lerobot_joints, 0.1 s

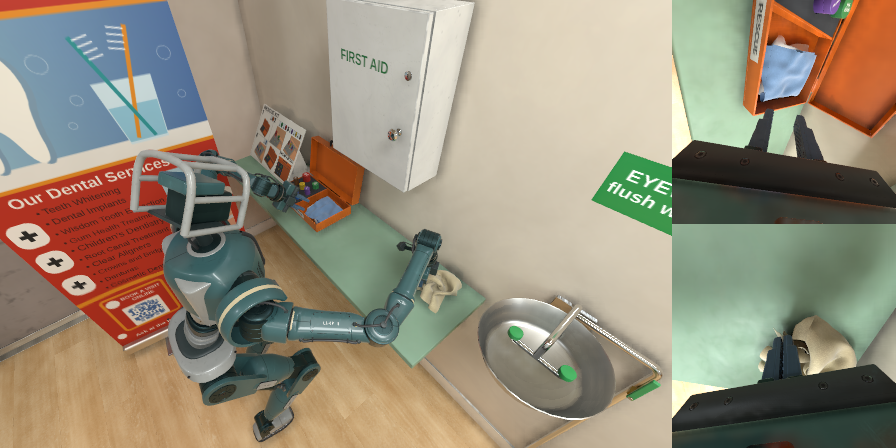R joints 78 41 -64 68 -106 102 -96, 574 -325 50, 2 -1 -100, 88 48 1, 2. L joints 105 64 -95 141 57 -76 -7, 434 194 135, 71 -9 -70, 71 6 70, 30. Torso joints 263. Base. Camera -4 -684 935, 41 60 -69, 81 -59 -4
{"right_j1.pos": 78.2, "right_j2.pos": 41.2, "right_j3.pos": -64.4, "right_j4.pos": 67.9, "right_j5.pos": -106.4, "right_j6.pos": 102.0, "right_j7.pos": -96.1, "right_grip.pos": 2, "left_j1.pos": 104.8, "left_j2.pos": 64.1, "left_j3.pos": -94.9, "left_j4.pos": 140.9, "left_j5.pos": 57.2, "left_j6.pos": -75.9, "left_j7.pos": -6.5, "left_grip.pos": 27, "t1.pos": 263.2, "forward.pos": 0.0, "left.pos": 0.0, "turn_left.pos": 0.0}

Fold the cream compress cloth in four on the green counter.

{"right_j1.pos": 80.1, "right_j2.pos": 41.8, "right_j3.pos": -63.4, "right_j4.pos": 69.9, "right_j5.pos": -105.4, "right_j6.pos": 104.1, "right_j7.pos": -93.8, "right_grip.pos": 0, "left_j1.pos": 104.2, "left_j2.pos": 63.7, "left_j3.pos": -93.5, "left_j4.pos": 140.5, "left_j5.pos": 58.8, "left_j6.pos": -73.4, "left_j7.pos": -4.7, "left_grip.pos": 27, "t1.pos": 263.3, "forward.pos": -0.1, "left.pos": 0.1, "turn_left.pos": 0.0}
